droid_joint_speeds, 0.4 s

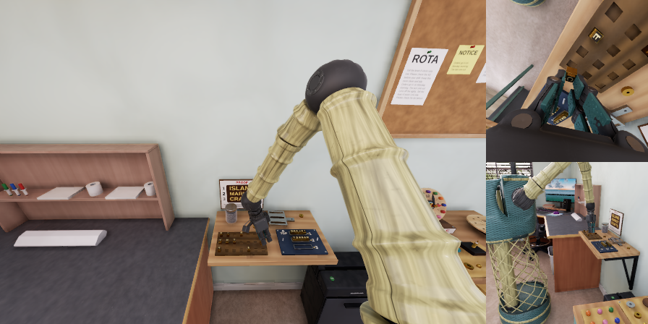R joints 134 11 11 115 -57 -40 137, 644 -271 84, -7 -29 -95, 99 5 -9, 17. Torso joints 716. Base. Camera 139 -25 728, 88 -24 -41, -26 -96 0

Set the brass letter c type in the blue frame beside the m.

[0.05, 0.71, 0.12, 0.05, -0.37, -0.09, -1.68, 0.92, -0.006, 0.000, 0.000, 0.002]
